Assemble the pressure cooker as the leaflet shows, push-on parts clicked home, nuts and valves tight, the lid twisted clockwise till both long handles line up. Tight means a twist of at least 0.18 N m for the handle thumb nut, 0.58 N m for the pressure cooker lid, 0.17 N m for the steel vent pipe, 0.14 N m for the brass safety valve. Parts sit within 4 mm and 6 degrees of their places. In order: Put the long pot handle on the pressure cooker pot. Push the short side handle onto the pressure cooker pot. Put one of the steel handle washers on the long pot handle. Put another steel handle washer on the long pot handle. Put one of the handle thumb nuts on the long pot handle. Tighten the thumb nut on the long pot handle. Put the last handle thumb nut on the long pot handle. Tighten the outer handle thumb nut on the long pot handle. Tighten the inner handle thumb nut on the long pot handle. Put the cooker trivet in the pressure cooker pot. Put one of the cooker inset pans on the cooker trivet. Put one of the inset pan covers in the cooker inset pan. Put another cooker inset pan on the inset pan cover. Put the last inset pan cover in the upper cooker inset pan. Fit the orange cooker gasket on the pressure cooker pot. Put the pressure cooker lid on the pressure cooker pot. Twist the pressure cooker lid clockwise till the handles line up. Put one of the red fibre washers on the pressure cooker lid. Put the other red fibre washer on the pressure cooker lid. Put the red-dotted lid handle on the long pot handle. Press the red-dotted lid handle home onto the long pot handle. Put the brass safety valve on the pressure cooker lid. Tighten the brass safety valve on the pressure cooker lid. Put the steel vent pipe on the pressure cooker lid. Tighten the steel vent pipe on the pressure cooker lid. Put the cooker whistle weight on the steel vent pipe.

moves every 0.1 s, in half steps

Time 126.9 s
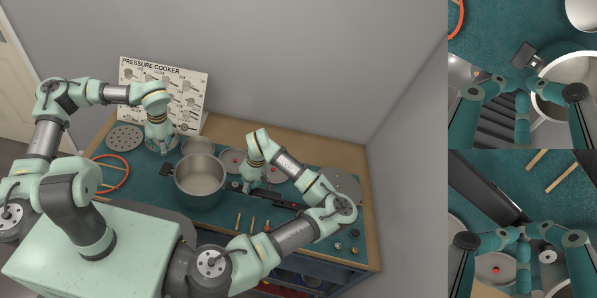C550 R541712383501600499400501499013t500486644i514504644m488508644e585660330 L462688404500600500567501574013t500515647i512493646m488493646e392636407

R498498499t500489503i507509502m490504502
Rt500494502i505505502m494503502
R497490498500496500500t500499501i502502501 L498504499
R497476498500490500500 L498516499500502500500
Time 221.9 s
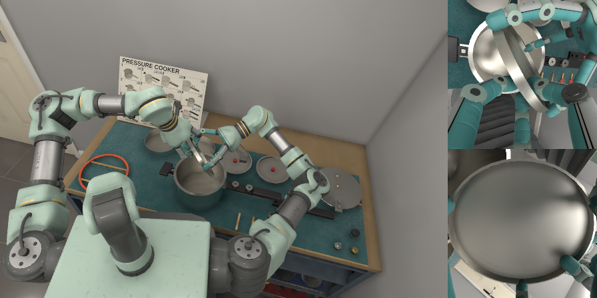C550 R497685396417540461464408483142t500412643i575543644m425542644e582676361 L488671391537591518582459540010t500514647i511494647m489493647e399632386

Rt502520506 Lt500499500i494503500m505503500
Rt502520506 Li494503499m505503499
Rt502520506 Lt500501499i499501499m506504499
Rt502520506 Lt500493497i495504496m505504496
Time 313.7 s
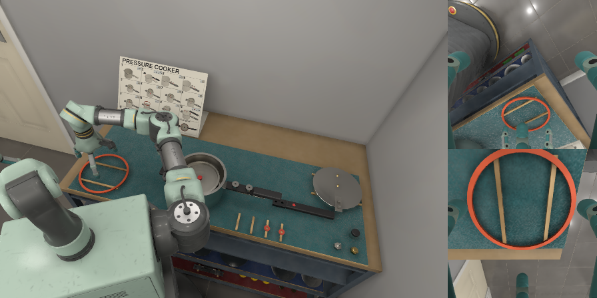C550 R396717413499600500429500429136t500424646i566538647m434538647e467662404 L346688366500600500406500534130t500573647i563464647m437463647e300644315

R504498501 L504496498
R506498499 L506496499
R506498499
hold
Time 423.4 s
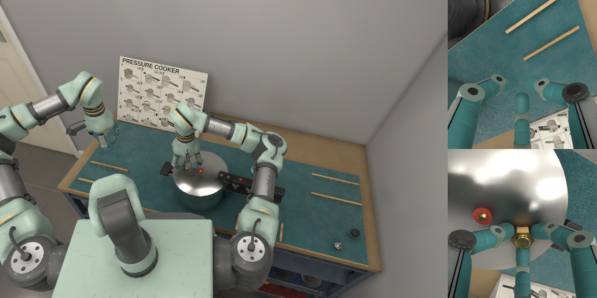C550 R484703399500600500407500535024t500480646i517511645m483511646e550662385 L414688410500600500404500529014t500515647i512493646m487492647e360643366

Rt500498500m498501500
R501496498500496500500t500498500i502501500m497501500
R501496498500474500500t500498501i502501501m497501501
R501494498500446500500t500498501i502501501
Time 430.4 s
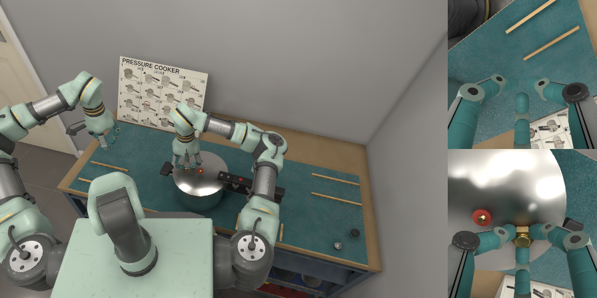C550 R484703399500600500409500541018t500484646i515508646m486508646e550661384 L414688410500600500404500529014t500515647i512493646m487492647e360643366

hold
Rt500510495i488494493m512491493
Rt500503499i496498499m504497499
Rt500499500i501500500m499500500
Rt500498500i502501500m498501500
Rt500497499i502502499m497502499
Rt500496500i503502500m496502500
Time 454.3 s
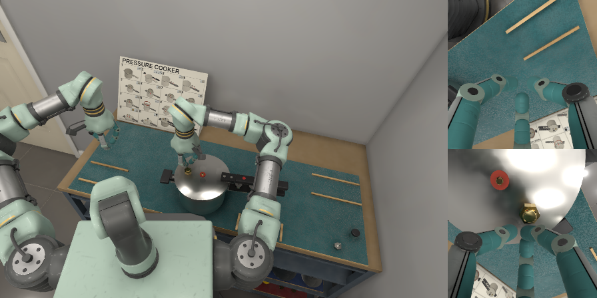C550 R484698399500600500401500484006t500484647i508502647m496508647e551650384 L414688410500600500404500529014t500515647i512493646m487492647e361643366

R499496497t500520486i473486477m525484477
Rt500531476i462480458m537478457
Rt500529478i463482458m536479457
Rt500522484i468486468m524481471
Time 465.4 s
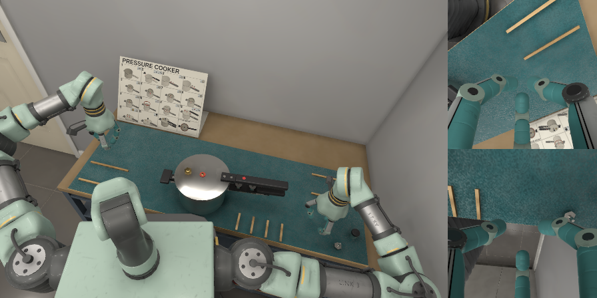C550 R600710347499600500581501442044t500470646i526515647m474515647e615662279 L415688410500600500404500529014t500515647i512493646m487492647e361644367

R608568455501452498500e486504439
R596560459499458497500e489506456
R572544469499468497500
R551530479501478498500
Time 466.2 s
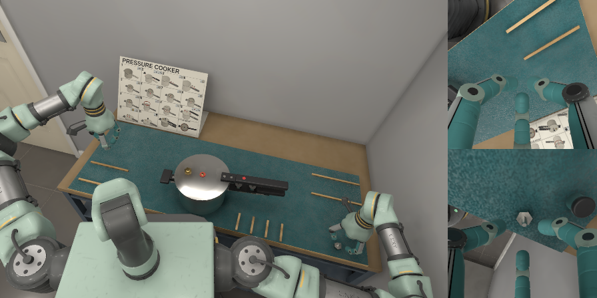C550 R622724338499600500595501470044t500470646i526515647m474515647e612663269 L415688410500600500404500529014t500515647i512493646m487492647e361644367

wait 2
R496496499
hold
R496494499
hold
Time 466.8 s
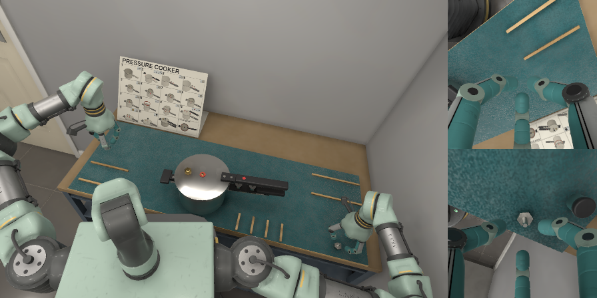C550 R621724339499600500595501470044t500470646i526515647m474515647e612663269 L415688410500600500404500529014t500515647i512493646m487492647e361644367

hold
hold
R501510498500496500500e501490506
R504526498501492498500e501492506
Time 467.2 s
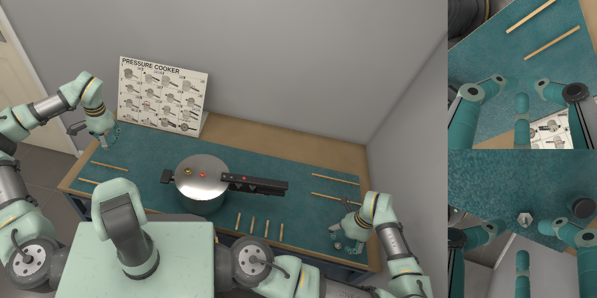C550 R621725339499600500596501471044t500470646i526515647m474515647e612663269 L415688410500600500404500529014t500515647i512493646m487492647e361644367

R505544496501490498500e500502507
R502556497
R501550498
R499540497
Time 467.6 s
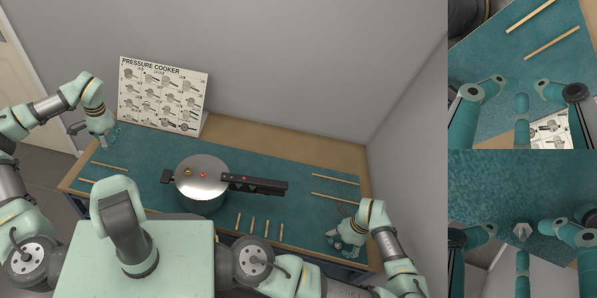C550 R622734338500600500597500475044t500470646i526515647m474515647e612664269 L415688410500600500404500529014t500515647i512493646m487492647e361643367

R499528497
R498522499
hold
R498504499
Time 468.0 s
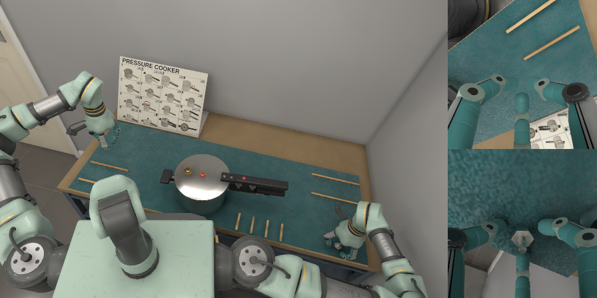C550 R622738338500600500597500474044t500470646i526515647m474515647e612664270 L414688410500600500404500529014t500515647i512493646m487492647e361643367

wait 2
Rt500508500i493496500m507495500
Rt500512500i490494500m510494500
Rt500512500i490494500m510494500
Rt500505500i495497500m512493499
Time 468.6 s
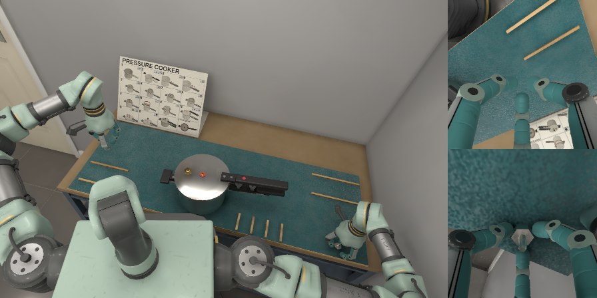C550 R622738338500600500597500474029t500480647i518510647m476514648e612664270 L414688410500600500404500529014t500515647i512493646m487492647e361643367

Rt500505500i495497500m507495499
Rt500503500m507495499
Rt500501499i498499499m503498498
Rt500507496i490494494m514492493
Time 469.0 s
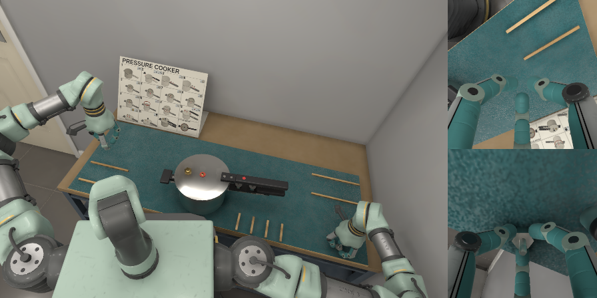C550 R622738338500600500597500474022t500483647i515509647m480512648e612664270 L414688410500600500404500529014t500515647i512493646m487492647e361643367

Rt500515492i481489488m523486487
Rt500519489i476486483m527484483
R498494499t500519489
R498482499
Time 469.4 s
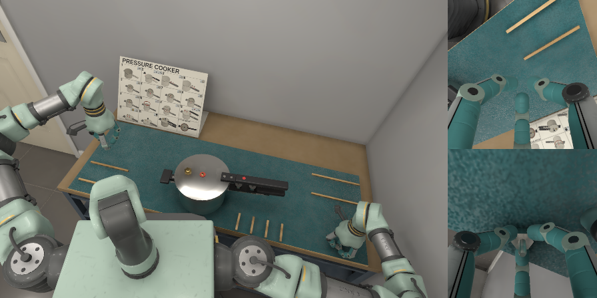C550 R622738338500600500597500474017t500485645i513508646m483510646e612664270 L415688410500600500404500529014t500515647i512493646m487492647e361643367

R498462499
R497436498500498500500e501488496
R481416504500490500500e502486501
R455404516500476500500
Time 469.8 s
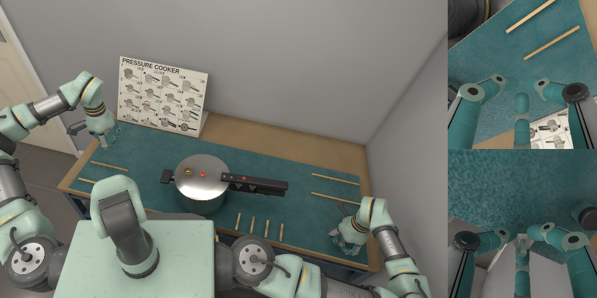C550 R622729339500600500597500476017t500485645i513508646m483510646e612663269 L415688410500600500404500529014t500515647i512493646m487492647e360643367

R424402530500460500500
R400408540498446499500
R385414545498440499500e518474566
R379418546500436500500e517480582
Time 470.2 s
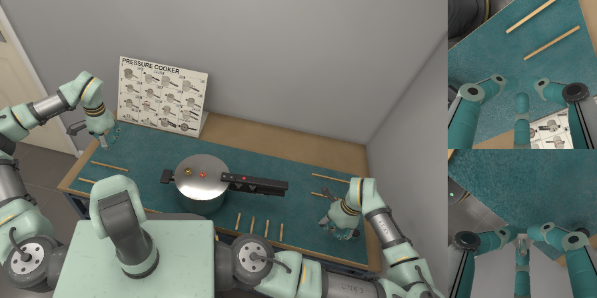C550 R606713345501600500600499505017t500485645i513507646m483510646e614657275 L414688410500600500404500529014t500515647i512493646m487492647e361643367

R379420546499436502500e517484592
R379418546499434502500
R378426547499434502500
R371436550500432500500
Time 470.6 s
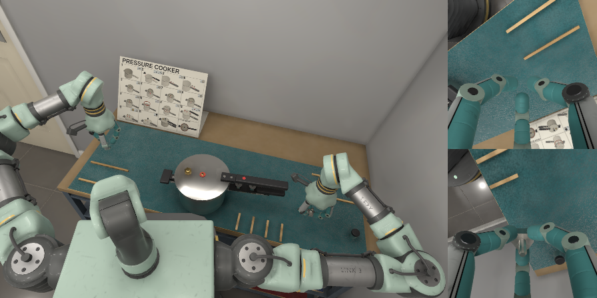C550 R585699354500600500590500544017t500485645i513507646m483510646e617653293 L415688410500600500404500529014t500515647i512493646m487492647e361643367

R367452552500430500500
R362466553500426500500
R362478553499424502500
R361486555499424502500e448468661
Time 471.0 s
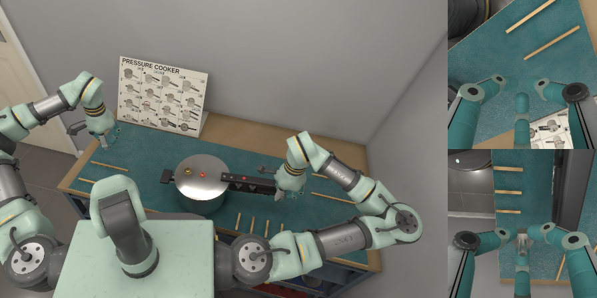C550 R561692364501600500561499579017t500485645i513507646m483510646e614648321 L415688410500600500404500529014t500515647i512493646m487492647e361643367

R359490554499424502500e433468658
R359492554501424503500
R359492554501424503500
R359492554502424501500
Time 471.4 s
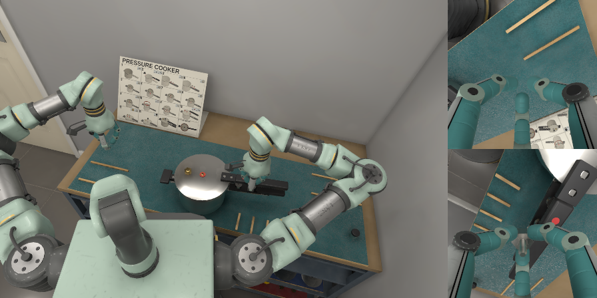C550 R536691375500600500518500598017t500485645i513507646m483510646e600643349 L414688410500600500404500529014t500515647i512493646m487492647e360643367

R359492554500424500500
R359492554502424501500
R367494552502428501500
R379496546502434501500
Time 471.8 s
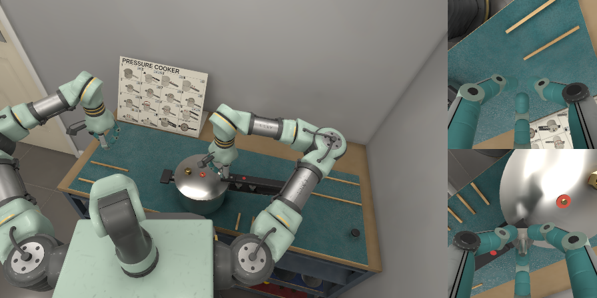C550 R511690385500600500472500596017t500485645i513507646m483510646e579638369 L414688410500600500404500529014t500515647i512493646m487492647e360643366

R406506535502448501500
R441516523502468501500
R473520511501484503500
R493514503
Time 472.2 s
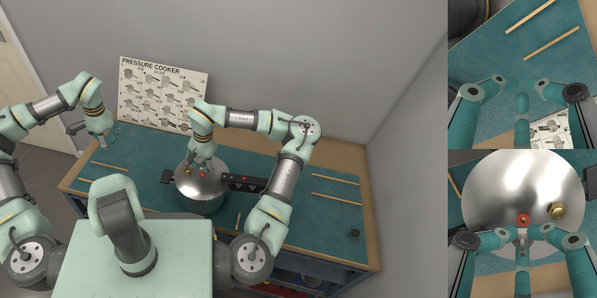C550 R498693391500600500449500586017t500485645i513507646m483510646e567637377 L414688410500600500404500529014t500515647i512493646m487492647e360643366

hold
hold
hold
hold
hold
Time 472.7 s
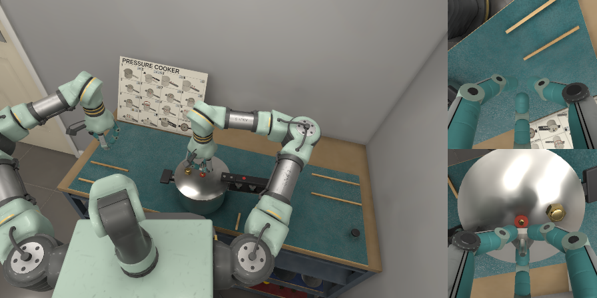C550 R498694391500600500448500586017t500485645i513507646m483510646e567638377 L414688410500600500404500529014t500515647i512493646m487492647e360643366

hold
R505498496
hold
hold
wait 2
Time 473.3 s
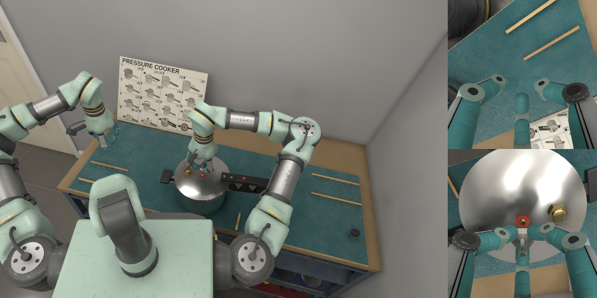C550 R498694391500600500448500586017t500485645i513507646m483510646e567638377 L414688410500600500404500529014t500515647i512493646m487492647e360643366

R499514497
R498528496
R498540496
R499536497
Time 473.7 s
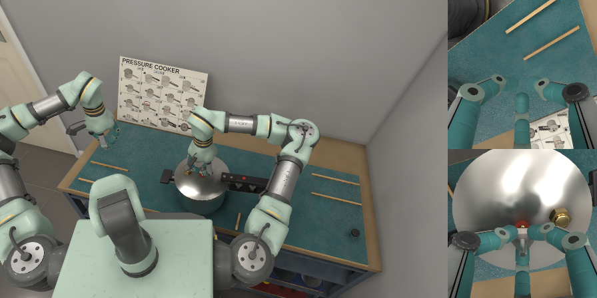C550 R498699391500600500448500586017t500485645i513507646m483510646e567641377 L414688410500600500404500529014t500515647i512493646m487492647e360643366

R499530497
R501520498
hold
hold
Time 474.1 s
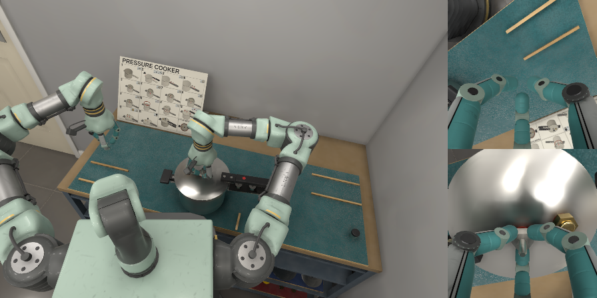C550 R498702391500600500448500586017t500485645i513507645m483510646e567643378 L414688410500600500404500529014t500515647i512493646m487492647e360643366

hold
hold
R501500498500524500500e498518503
R499500497500550500500
R498500499500590500500
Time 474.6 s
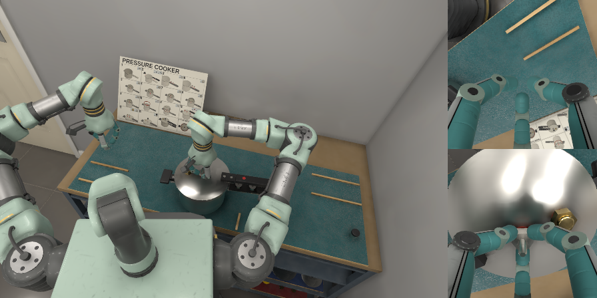C550 R498702391500600500465500594017t500485645i513507645m483510646e567645378 L414688410500600500404500529014t500515647i512493646m487492647e360643366

R498500499500616500500i476487483m525484484
R499500502500634500500
R499500502500640500500e494542505
R499500502500640500500
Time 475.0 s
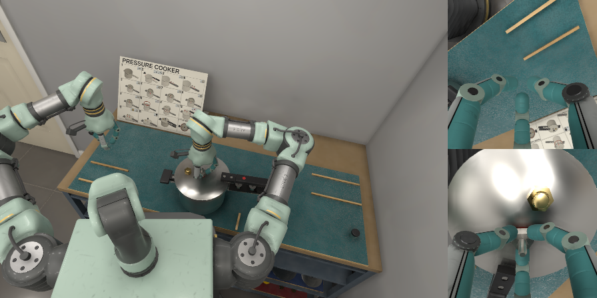C550 R498702391500600500543500590017t500485645i513507645m483510646e566650379 L414688410500600500404500529014t500515647i512493646m487492647e360643366

R502500501502642501500
R502500501502640501500
R502500501502642501500e492546502
R502500501499640502500
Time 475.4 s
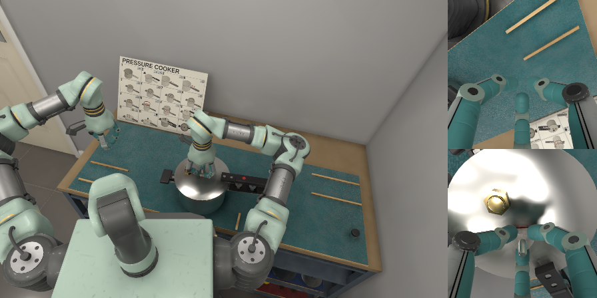C550 R498702392500600501596499527017t500485645i513507645m483510646e565657379 L414688410500600500404500529014t500515647i512493646m487492647e360643366

R504500501499640502500
R504500501500638500500
R503500499500638500500
R504500498500636500500
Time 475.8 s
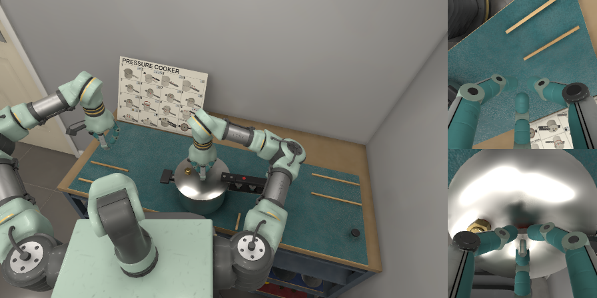C550 R498702392500600500584500446017t500485645i513507645m483510646e564664379 L414688410500600500404500529014t500515647i512493646m487492647e360643366

R504500498502634501500e498514499
R504500498503634499500e500504500
R504500498501634498500e502496501
R502500497500634500500e500504500
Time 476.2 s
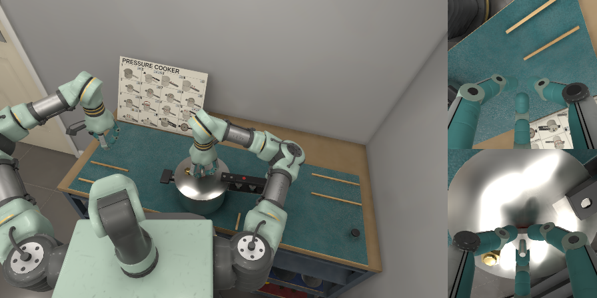C550 R499702392501600500518500402017t500485645i513507645m483510646e564665379 L414688410500600500404500529014t500515647i512493646m487492647e360643366

R502500497499634502500e501506498
R503500495500634500500e501506498
R503500495500634500500e501508498
R501500496500634500500e500504500
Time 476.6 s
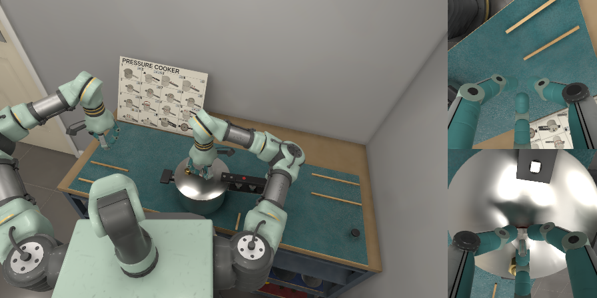C550 R499702391501600500440500420017t500485645i513507645m483510646e564666379 L414688410500600500404500529014t500515647i512493646m487492647e360643366

R501500496500634500500e500502500
R501500496500636500500e500502500
R499500494500636500500e497502501
R498500496500626500500i475488484m524484485
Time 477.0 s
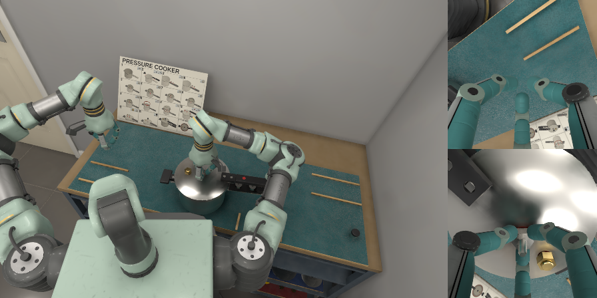C550 R499702391500600500401500490017t500485645i513507645m483510646e564666379 L414688410500600500404500529014t500515647i512493646m487492647e360643366

R499500497500604500500e500504500
R499500497500576500500e500500500
R501500498500542500500
R501500498500518500500
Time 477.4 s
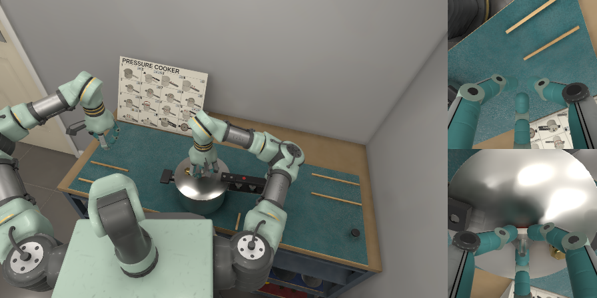C550 R498702390500600500405500532017t500485645i513508645m483510646e563666379 L414688410500600500404500529014t500515647i512493646m487492647e360643366

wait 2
Rt500516491i479489486m521486487
Rt500507497i491495495m509494496
Rt500499500i501500500m499500500
Rt500498500i501501500m499501500
Rt500497500i502502500m498501500
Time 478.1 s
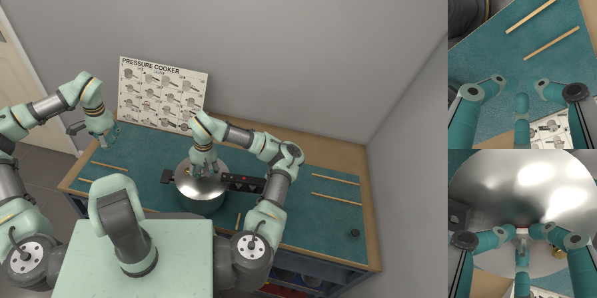C550 R498703390500600500405500533022t500483646i515508646m481511646e563666379 L414688410500600500404500529014t500515647i512493646m487492647e360643366

Rt500497500i503502500m497502500
Rt500497500m497502500
Ri503502500m498501500
Rt500497500i503502500
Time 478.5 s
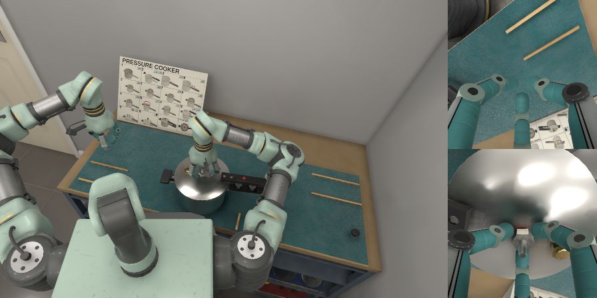C550 R499703391500600500405500533028t500479646i518510646m479512646e563666379 L414688410500600500404500529014t500515647i512493646m487492647e360643366

Rt500497501
Rt500497501i502501501
R500496500500482500500e504484501
R501496503500456500500
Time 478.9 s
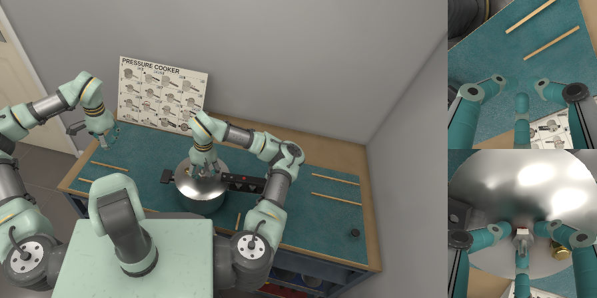C550 R498703391500600500404501527032t500476646i521512647m479512646e564666379 L414688410500600500404500529014t500515647i512493646m487492647e360643366

R501494503502418501500t500499500
R500496500500388500500
R499496497500368500500
R499498497500360500500
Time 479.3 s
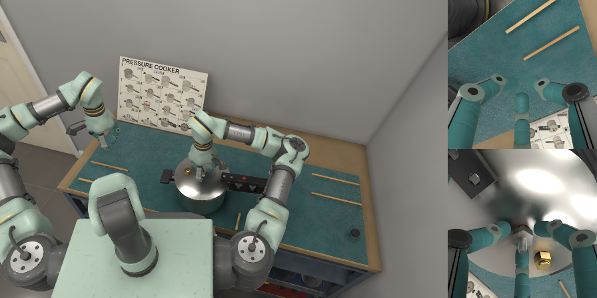C550 R498702391501600500408500461033t500476646i521512647m479512646e565659379 L414688410500600500404500529014t500515647i512493646m487492647e360643366

R501498498500358500500
R501498498500358500500
R501496498500360500500
R501498498500360500500
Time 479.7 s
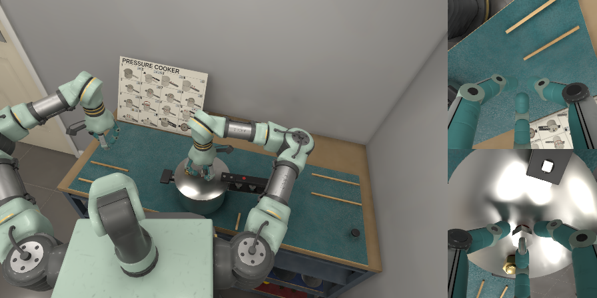C550 R498702391500600500471500404033t500475646i521512647m479512646e566651379 L414688410500600500404500529014t500515647i512493646m487492647e360643366

R501498498500358500500
R501498498500358500500
R499496497500358500500
R501496496500358500500
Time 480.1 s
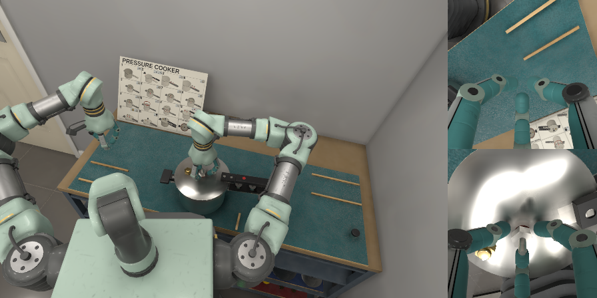C550 R498702391501600500555500417033t500475646i521512647m479512646e567644378 L414688410500600500404500529014t500515647i512493646m487492647e360643366

R501496496500358500500
R501498498500358500500
R501498498500358500500
R501498498500358500500
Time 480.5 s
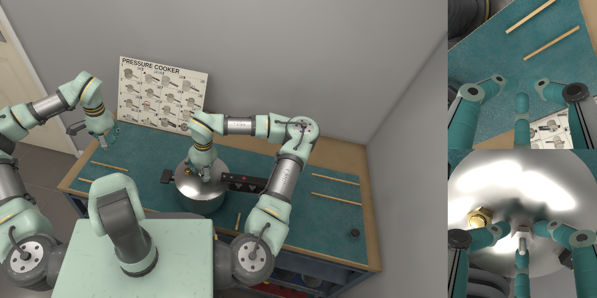C550 R498702391501600500599499489033t500476646i521512647m479512646e567638377 L414688410500600500404500529014t500515647i512493646m487492647e360643366

R501496498500358500500
R501498498500358500500
R501498498500358500500
R501498498500360500500
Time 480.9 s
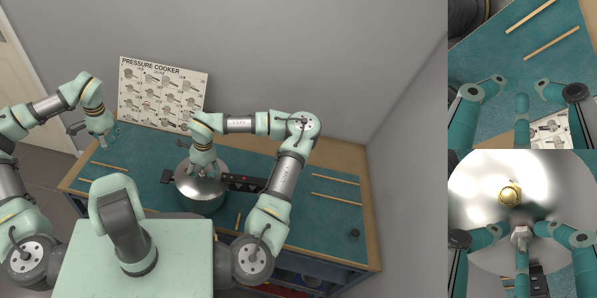C550 R498702391500600500572499570033t500475646i521512647m479512646e566633376 L414688410500600500404500529014t500515647i512493646m487492647e360643366

R501498498500360500500
R499496497500360500500
R499498497500378500500
R502498497498404499500
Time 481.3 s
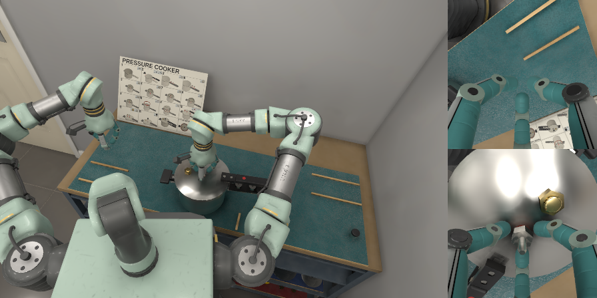C550 R498702391500600500499500600033t500476646i521512647m479512646e565629376 L414688410500600500404500529014t500515647i512493646m487492647e360643366

R501498498500442500500
hold
hold
hold
R502498497500500500500t500502500i498499500m502499500
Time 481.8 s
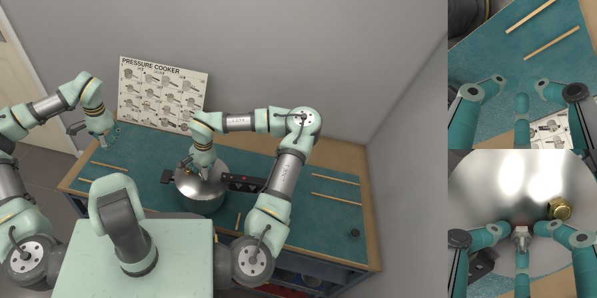C550 R498702391500600500481500598033t500476646i521512647m479512646e565628376 L414688410500600500404500529014t500515647i512493646m487492647e360643366

Rt500505500i495497500m508495500
Rm504498500
Rt500505500i495497500m504498500
Rt500505500i496498500m504498500
